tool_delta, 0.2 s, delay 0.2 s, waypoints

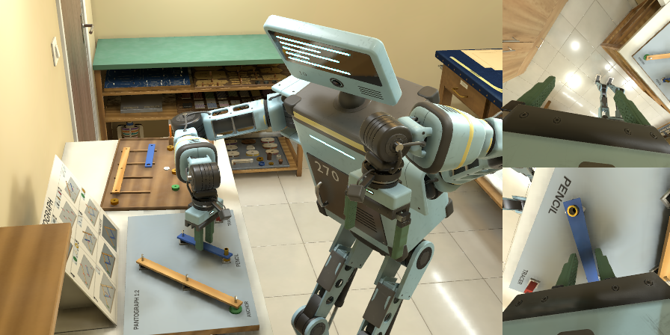R -115 1013 1448, -3 100 1, -55 0 -83, 33. L 239 679 994, 0 100 0, -61 0 79, 110. Base. Camera 1067, 1 47 88, 100 -1 0

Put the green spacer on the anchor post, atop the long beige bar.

R413389472500501500500 L500500499500500500500 B500500500
